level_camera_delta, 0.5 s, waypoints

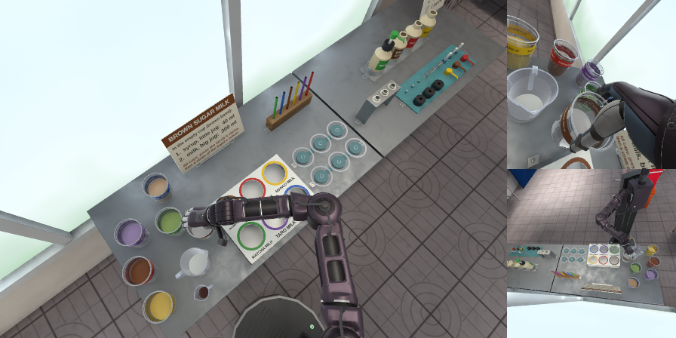R -157 975 190, 0 100 0, -100 0 8, 81, tips 13 -5 105, 18 97 99, 1 90 103, -14 87 100, -24 95 81. Base. Camera 1186, 2 93 38, 100 -2 0

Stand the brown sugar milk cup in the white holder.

R560478566500507500490t497518502i500501501m502490501r501490502l501500500 B500500500
